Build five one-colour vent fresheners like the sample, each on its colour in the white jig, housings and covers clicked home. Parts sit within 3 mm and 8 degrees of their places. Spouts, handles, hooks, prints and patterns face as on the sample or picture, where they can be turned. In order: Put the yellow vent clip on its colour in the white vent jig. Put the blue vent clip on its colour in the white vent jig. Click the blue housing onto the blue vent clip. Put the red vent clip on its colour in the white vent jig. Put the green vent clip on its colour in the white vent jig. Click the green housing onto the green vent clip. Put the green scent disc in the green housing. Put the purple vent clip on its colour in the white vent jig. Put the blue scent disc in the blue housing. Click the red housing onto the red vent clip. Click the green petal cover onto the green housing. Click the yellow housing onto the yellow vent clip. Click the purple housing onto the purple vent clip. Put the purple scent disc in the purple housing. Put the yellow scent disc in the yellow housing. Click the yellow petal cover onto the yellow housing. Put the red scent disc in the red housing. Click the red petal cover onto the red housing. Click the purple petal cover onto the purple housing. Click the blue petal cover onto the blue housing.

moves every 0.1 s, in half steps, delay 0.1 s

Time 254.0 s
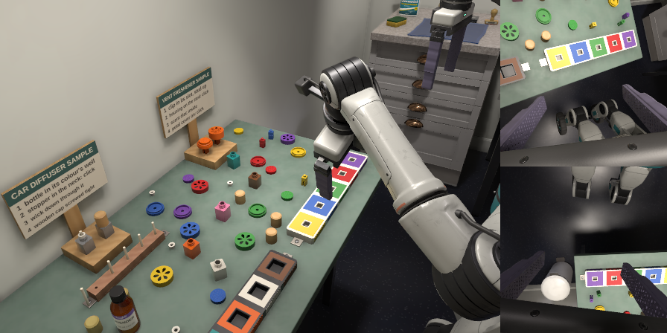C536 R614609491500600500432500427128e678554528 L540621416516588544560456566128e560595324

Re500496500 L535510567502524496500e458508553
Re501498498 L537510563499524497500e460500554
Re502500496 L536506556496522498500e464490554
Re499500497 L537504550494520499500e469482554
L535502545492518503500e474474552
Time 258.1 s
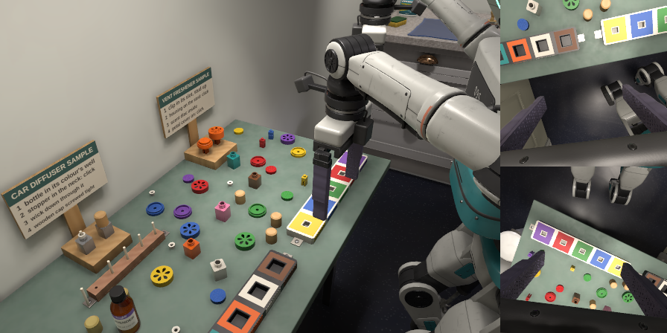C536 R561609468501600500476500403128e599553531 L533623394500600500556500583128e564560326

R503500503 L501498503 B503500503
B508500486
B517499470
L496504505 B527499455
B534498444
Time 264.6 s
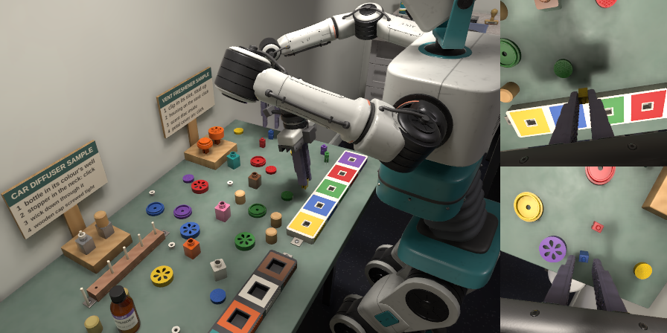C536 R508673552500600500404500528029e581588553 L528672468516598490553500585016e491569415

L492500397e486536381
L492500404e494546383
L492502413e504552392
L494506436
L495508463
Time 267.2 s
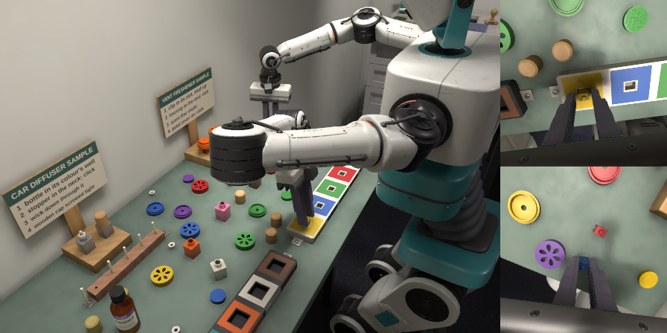C536 R508678550500600501403500525016e581591552 L525675437516598490553500585027e489585378

R519470436498472499500 L446452512503490503537
R523480420498468499500e507466499 L421468519502488505500
R526488415500468500500e501472494 L404486522502488505500e503492495
R526496411500468500500e497482492 L399496524502486505500e498494504
R526498411498468499500 L398500526502486505500e495498511
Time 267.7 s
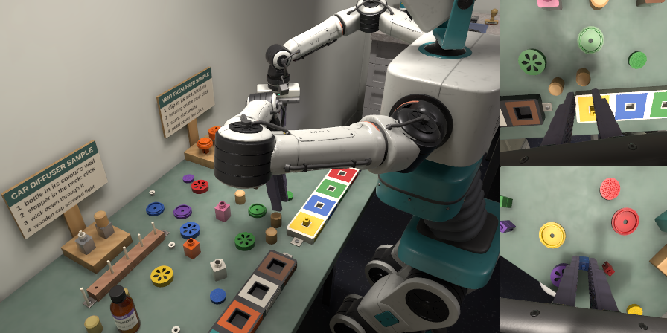C536 R514672531499600501400499498016e583583553 L506666442513599494544500590039e492582373

R525500412498468499500 L399502524501488507500e493498521
R525500412498468499500 L397502523503488508500e493498521
R525500412499466497500 L397500523503486508500
R525500412501466498500 L396500525503486508500
R527500413500468500500 L398502526502486510500
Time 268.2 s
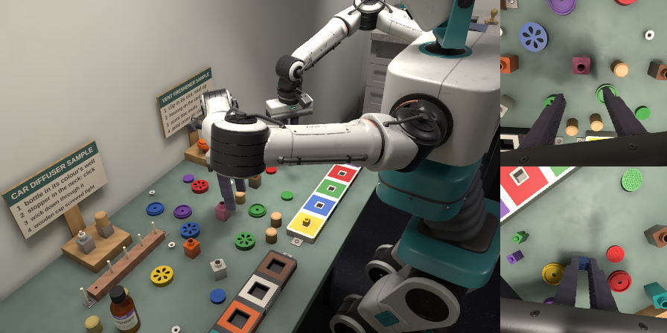C536 R521672507500600500405500467016e579580549 L479666448509600497532500595064e490582378

R527500413498468499500 L398500526502486510500
R527500413498468499500 L398500526500486509500
R526502411500468500500 L396502525501488507500e489502557
R526500411500468500500 L398502526503488508500
R525500412498468499500 L398502526502486510500
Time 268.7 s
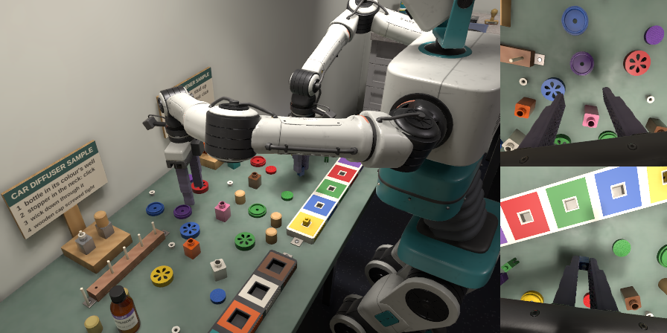C536 R528672483500600501420500440016e572579539 L451666455503600499520500598064e487583391

R526500415498468499500 L401508525500486509500
R525502417498468499500e474498446 L403516524500488509500
R523500420500470500500e477498445 L417534521500488509500
R520500428500474500500e480504449 L434550518500488509500
R515504448498482499500 L460552510499492506500
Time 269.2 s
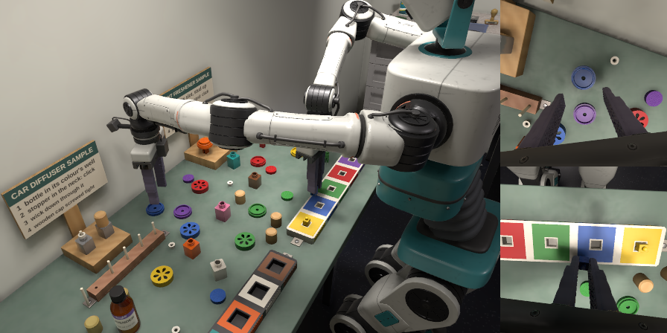C536 R535672460500600501441501420016e565579525 L426671461497600500507500600064e486591412

R510508469498490499500 L482542505500496504500
R504506486497494501500 L494524504
R502502496499498502500
L501502503
hold
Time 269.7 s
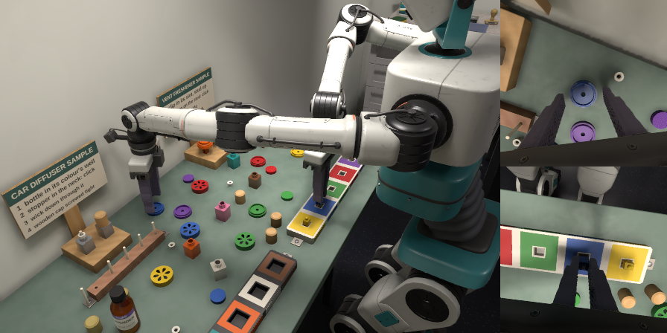C536 R536673454500600500447500415016e563580520 L423678462495600500504500600064e487598420

hold
R500508500 L499514497500498500500
R500514500 L502526496
R500516500 L501528498
R499516502 L500520500500500500475
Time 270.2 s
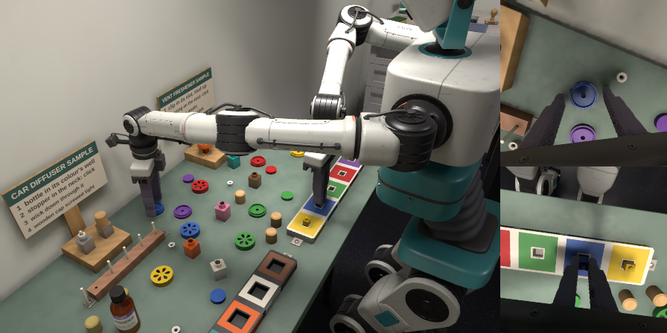C536 R536675454500600500447500415016e563581520 L423682461495600500504500600064e487600420

R499522502 L502512501
R499528502503500499511 L500508500
R499530502
hold
hold
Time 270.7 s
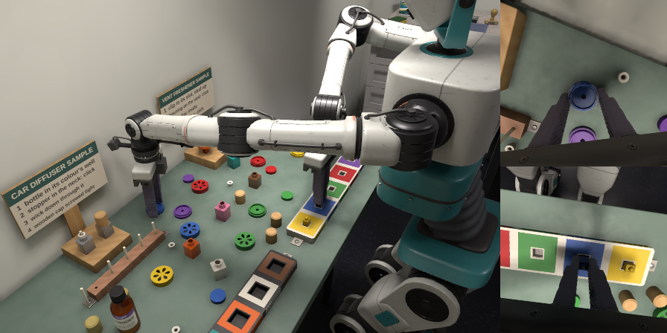C536 R536675454500600500447500415016e562581519 L423684462495600500504500600048e487601420

R498522499500500500500
L498502499
R499496502 L501498498
R499496502 L503480499
R500494500 L507458499
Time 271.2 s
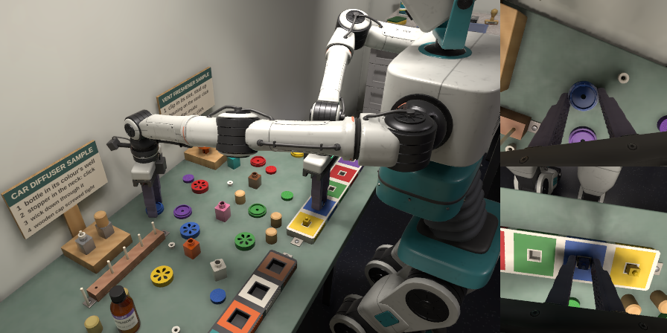C536 R536679454500600500447500415027e562583519 L423684461495600500504500600048e487601420

R500480500 L527438499500498500500
R499466502 L550430497500496500500
R495460515 L575440495500494500500e499430420
R488462532 L596460493501494498500
R475474559 L607480492500494496500
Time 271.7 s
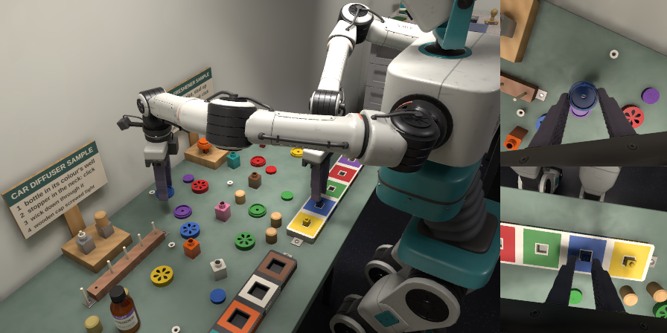C536 R535672457500600500447500415027e563580521 L436668461493600500500500600048e485587405

R466490579 L609494493499494497500
R461500590500502500500 L610500496499496497500
R460502592 L613500495499496497500
R460500592500502500500 L611502494499494497500
R460500592e524504540 L611502494499494497500e507484481
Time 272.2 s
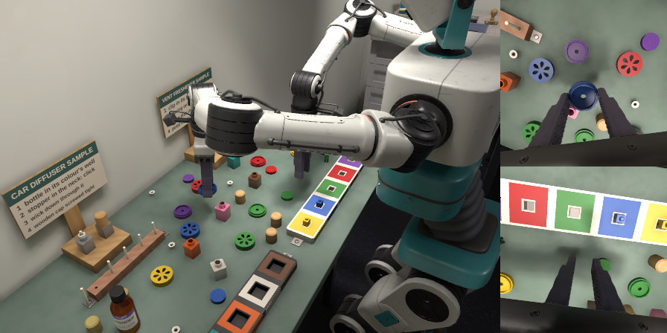C536 R526669479500600500446500416027e569580535 L465666459494600500496500600048e487580390

R459500593500502500500 L611502494499494497500e507482485
R460500592502502501500 L609500493501494498500
R460500592502502501500 L609502493
R460500592 L608500495499496497500
R460500592500502500500 L610500496499494497500
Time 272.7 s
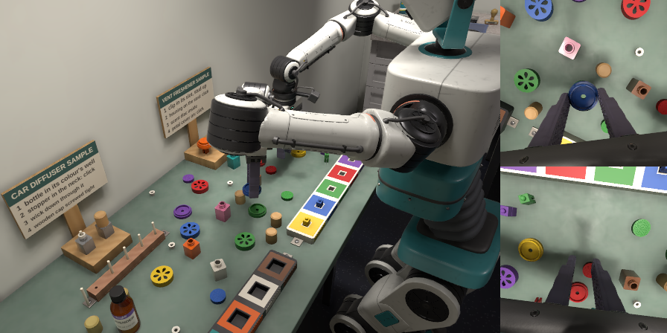C536 R515669504500600500445500417027e575582544 L495666457494600500491499600048e489576386

R462500593 L610502496499494497500e500480533
R462500593502502501500 L610502496501496498500
R461502590502504501500 L608502495501494498500
R462508584 L602510494499494497500
R466512574 L593518494499496497500
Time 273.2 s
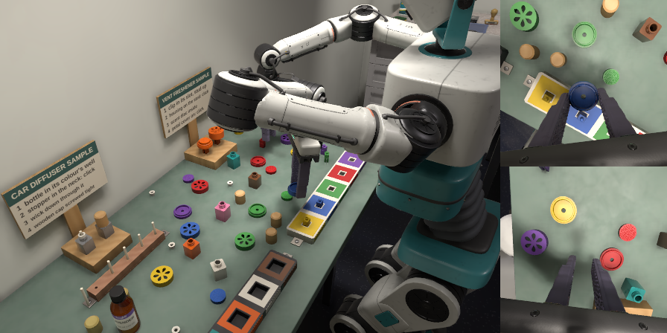C536 R505670529501600499443500418027e576588547 L524667455494600500485499599048e489572396

R478518552 L565524497
R488522525 L534528498501498498500
R494516508 L512520499
Le501500507
hold
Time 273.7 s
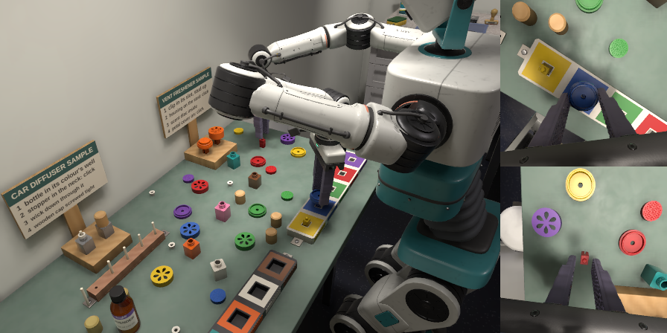C536 R500674539500600500443500418027e574593545 L536672454495600499483500599048e489574409

hold
hold
hold
R499514497 L501506503
R500528496500498500500 L501510503
R501532498 L501514503
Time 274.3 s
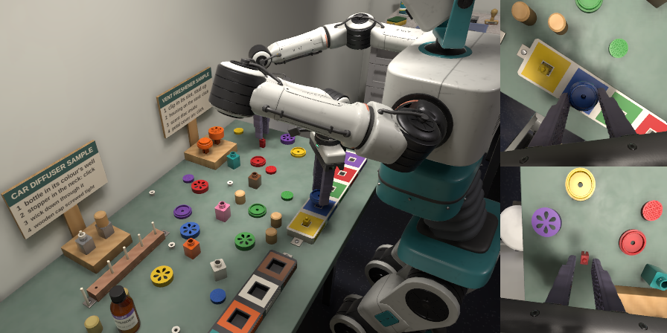C536 R500675538500600500443500418027e574593545 L536673454495600500483500599048e489573410

R500524500500498500482 L500514500
R500514500 L500514500499500502500
R500508500 L500514500
L497514501
hold
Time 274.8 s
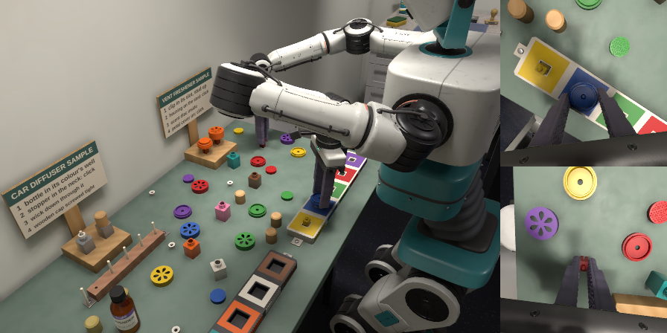C536 R501680538500600500444500417013e573596544 L537675455494600499483500599048e489575412

R498502499500498500500
R498502499500498500495
R498502499500500500504
hold
hold
R501488498500506500500 L497508501
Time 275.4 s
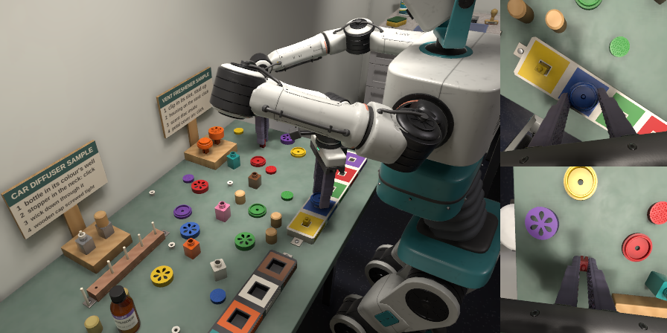C536 R501680538500600500445500417013e573596544 L537675455494600499483500599048e489575412

R507474494500514500500 L497504501500500500511
R518468484500524500500 L497502501500498500500
R531472475500530500500e520464523 L497500501
R539480467498530499500e523462522
R540486466498532499500e524468520
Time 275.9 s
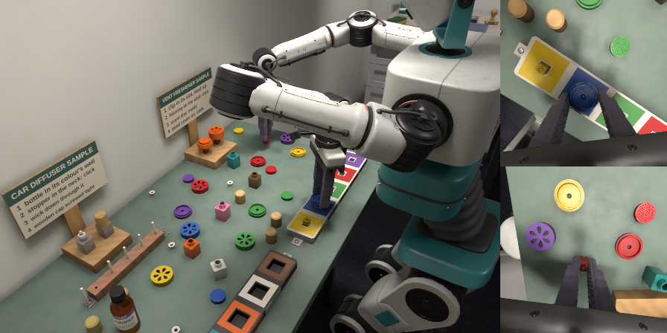C536 R504675535500600501432500427013e577590548 L537675455495600499483501598048e489575412

R545492465498532499500e520476518
R543492465500532500500e522482519 L500498500
R544496463498532499500e517486515 L500498500
R544498463498532499500e514480509 L500494500
R544500463499532497500e516484509 L498482499500504500500
